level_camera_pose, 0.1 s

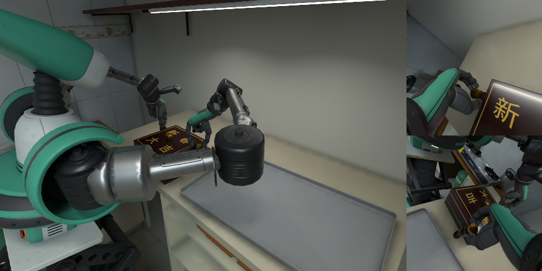R -29 407 740, -1 100 0, -95 -1 31, 28, tips 15 25 124, 24 68 125, 6 67 125, -10 40 66, -22 39 59. L -189 409 923, 2 100 0, 6 0 -100, 27, tips 15 -25 124, 24 -68 125, 6 -68 125, -10 -40 66, -22 -39 60. Base. Camera 529, -1 46 89, 100 3 0
R493602435499600500405499531028t500500500i500500500m500500500r500500500l500500500 L453602481502600500506500400027t500500500i500500500m500500500r500500500l500500500 B500500500

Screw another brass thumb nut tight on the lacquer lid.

R492602435499600500401499513021t500504500i500496500m500497499r500500499 L453602481501600500524499403021t500497501i500504500m500504501r500500499l500500499
